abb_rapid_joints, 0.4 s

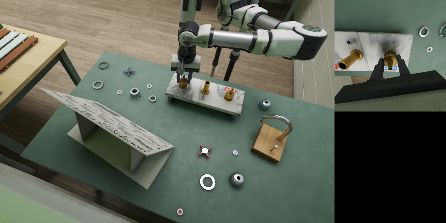R joints -27 101 83 134 77 87 -99, 493 -227 112, 0 -1 -100, -15 -99 1, 34. Torso joints 590. Base. Camera 1040 -330 719, -54 3 -84, 6 100 0
MoveAbsJ [-26.8,100.9,82.7,134.3,77.5,87.1,-99.2], vmax, fine, tool0;
g_MoveTo 34.2;
Set_torso [590.2];
Set_base [0.0,0.0,0.0];

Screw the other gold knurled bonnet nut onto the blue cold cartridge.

MoveAbsJ [-26.2,96.7,81.2,134.2,79.3,91.3,-51.7], vmax, fine, tool0;
g_MoveTo 0.0;
Set_base [-0.1,-0.2,0.0];
